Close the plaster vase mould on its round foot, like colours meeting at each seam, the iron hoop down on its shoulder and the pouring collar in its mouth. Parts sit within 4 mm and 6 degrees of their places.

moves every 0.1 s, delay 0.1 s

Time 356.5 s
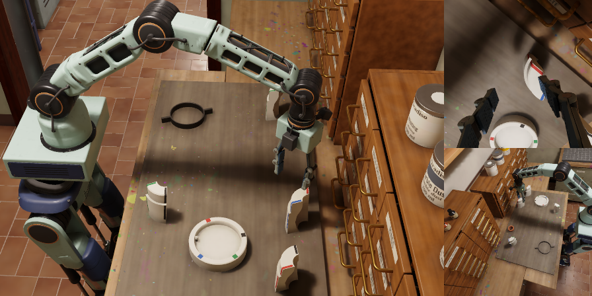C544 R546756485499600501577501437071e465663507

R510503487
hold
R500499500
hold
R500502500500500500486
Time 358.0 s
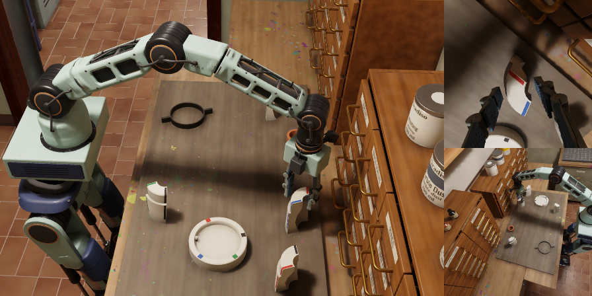C544 R549767481500600500578500437053e469670504

R499500500500500500460
R500500500500500500465e500499505
Re501501504
R500498500
R498489499
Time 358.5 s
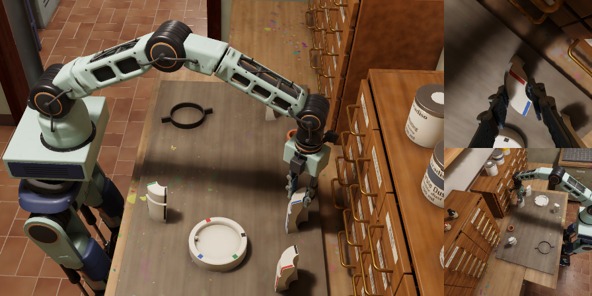C544 R548767481500600500578500437033e469670505

R493478498500499500500
R477474493500495499500
R461476487500490500500
R451482483500487500500
R449488484500486501500
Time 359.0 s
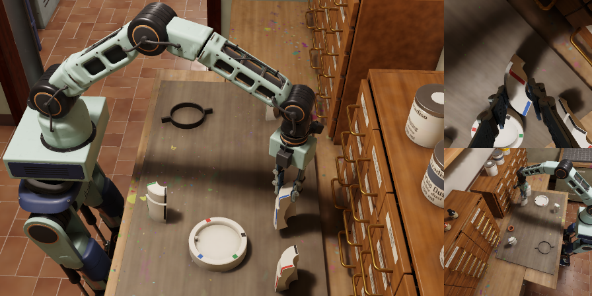C544 R534756475501600500585499448033e456654504

R449493484500486501500
R449493484500485501500
R448494484501485501500
R448495484501486501500
R449496483500487501500
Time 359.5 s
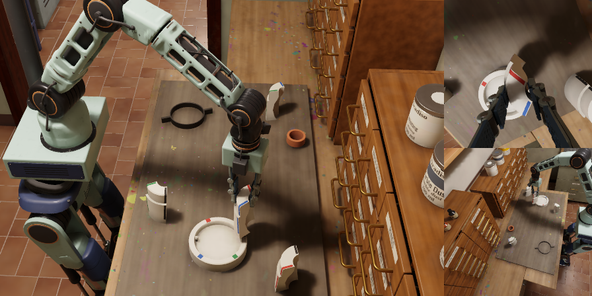C544 R506753467501600500596499473033e437640501

R450497484500488501500
R459497487500492501500
R470497490
R485498495
R495499499
